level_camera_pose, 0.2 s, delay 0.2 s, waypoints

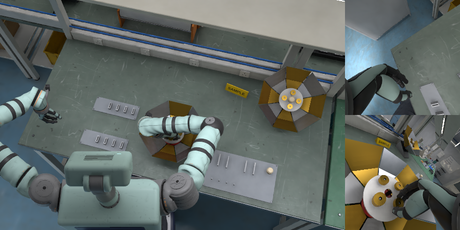R -31 1608 609, 0 100 1, 100 0 0, 19, tips 12 22 104, 20 54 105, 5 54 105. L -543 1501 662, 59 80 -1, 80 -59 15, 16, tips 13 -25 105, 20 -54 105, 6 -54 106. Base. Camera 1718, -1 91 41, 100 1 0
R492902402500600501600500500019t500500500i500500500m500500500 L364875416559580499580441515016t500500500i500500500m500500500 B500500500

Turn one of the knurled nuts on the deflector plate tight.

R492902402500600501599500490004t501506499i500498500m500497499 L364875416560580499579441515016t499500500i500501500
